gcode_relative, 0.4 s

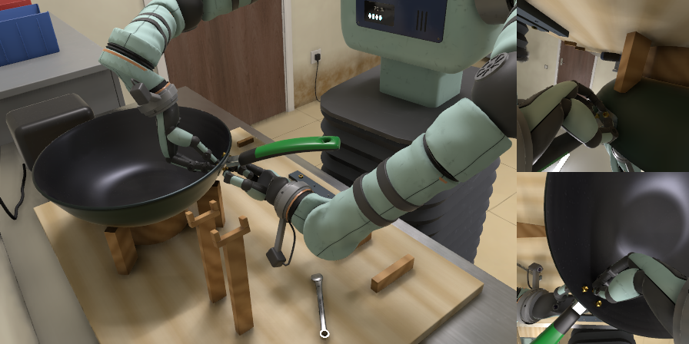R 498 -48 1005, -51 72 -46, 30 -36 -88, 0, tips 12 38 103, 18 44 105, 4 44 105. L 486 -33 998, 55 -73 42, 68 67 28, 7, tips 16 -24 90, 16 -51 92, 6 -37 57. Base. Camera 831 484 1397, -52 -65 -56, -75 66 -7

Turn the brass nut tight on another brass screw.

T2 G91 G1 X-0.2 Y-0.2 Z-0.4 A-11.2 B18.6 C-12.9 S6.4
T2 M100 (index) -0.6 -1.3 0.0
T2 M100 (middle) 0.0 0.0 4.1
